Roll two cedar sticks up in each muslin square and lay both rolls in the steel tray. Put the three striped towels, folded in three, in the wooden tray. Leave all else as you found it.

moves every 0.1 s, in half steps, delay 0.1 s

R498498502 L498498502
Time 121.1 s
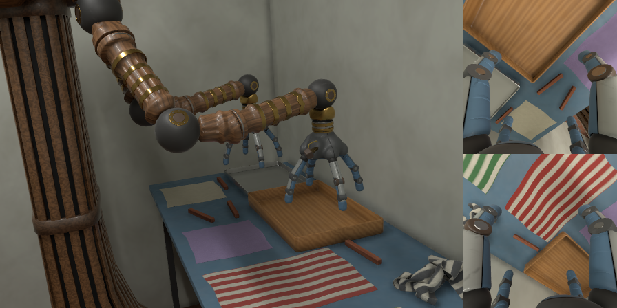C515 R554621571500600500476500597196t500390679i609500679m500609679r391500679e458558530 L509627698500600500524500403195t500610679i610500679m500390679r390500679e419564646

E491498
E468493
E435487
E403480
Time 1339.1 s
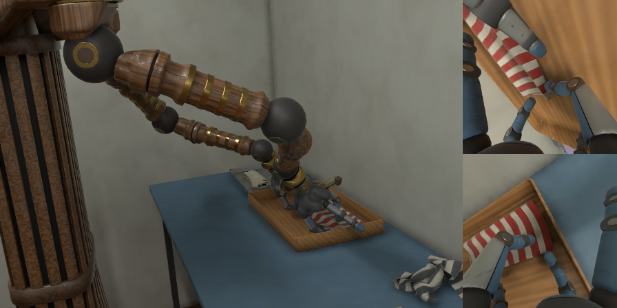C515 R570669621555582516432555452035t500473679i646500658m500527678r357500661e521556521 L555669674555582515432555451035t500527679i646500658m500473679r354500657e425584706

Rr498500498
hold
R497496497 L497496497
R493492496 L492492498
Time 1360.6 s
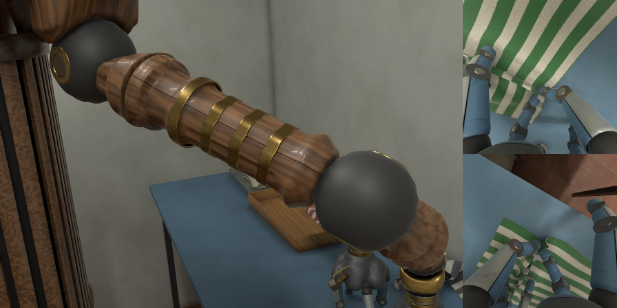C515 R574677445500600500400500502000t500490679i621500674m500509679r382500675e527549372 L560677499500600501400500502000t500510679i618500676m500490679r376500674e497577577

Ri494500503 Li498500501
Li498500501
hold
Li499500500
hold
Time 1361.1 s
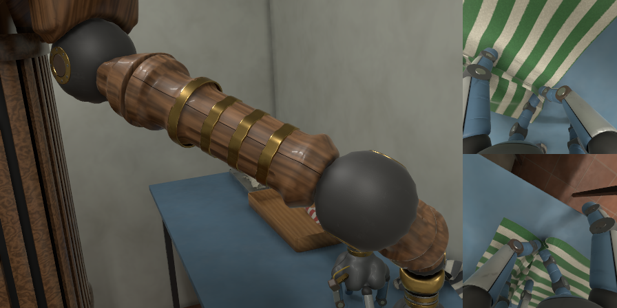C515 R574677445500600500400500502000t500490679i616500677m500509679r384500677e527549372 L560677499500600501400500502000t500510679i615500677m500490679r376500674e497577577

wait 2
R494488500500500500500 L496490501e505492503
R494472500 L496472501e508486510
R494450500 L494448500501500498500e509482515
R492432500501500498500 L492434500e508478519
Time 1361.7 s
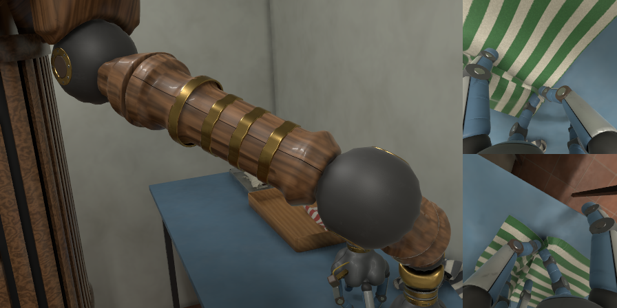C515 R574672445500600500400500502000t500490679i616500677m500509679r384500677e527546369 L560671499500600501400500502000t500510679i615500677m500490679r376500674e498575580

R489428501 L491428502501500498500e510476517
R491430502 L492430500e511476515
R493430504501500498500 L493432502501500498500e512474516
R495430505501500498500 L495430505501500498500
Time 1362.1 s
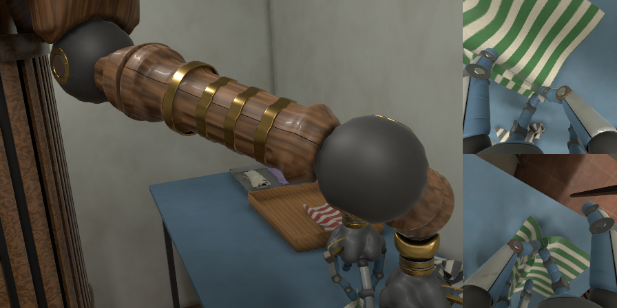C515 R572656445502600500400502502000t500490679i616500677m500509679r384500677e526536364 L559656499503600501400503502000t500510679i615500677m500490679r376500674e500569585

R493432504501500498500 L492430506501500498500
R492430508501500496500 L494430509501500496500
R491430510501500496500e501458490 L492432508501500496500e511470513
R492430508501500496500e502456492 L492432508503500497500e513468512
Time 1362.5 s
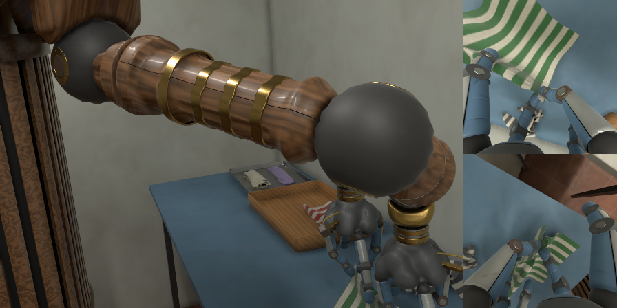C515 R571640446506600501400506502000t500490679i616500677m500509679r384500677e525526360 L557640501506600501400506502000t500510679i615500677m500490679r376500674e501564590

R492432508501500496500 L494430509503500497500e512470511
R493432511501500496500 L492432508501500496500e509474513
R496432515501500496500 L494432515501500496500e508470517
R496434522501498496500 L494434521501500496500e508470519
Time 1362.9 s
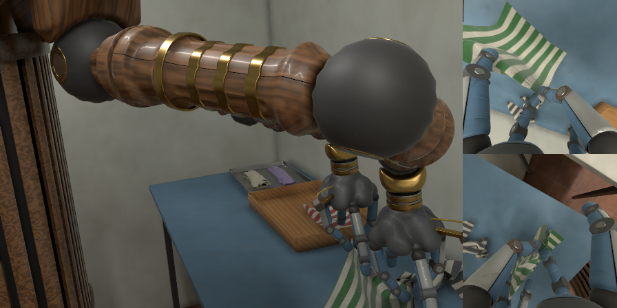C515 R570625449509600502400509503000t500490679i616500677m500509679r384500677e525517358 L557625503509600503400509502000t500510679i615500677m500490679r376500674e503557595

R497436528501498496500 L497436528501500496500
R501440535501500496500 L499440535501500496500
R504442540501500496500 L503442538501498496500
R503444542501498496500 L503446542503498497500
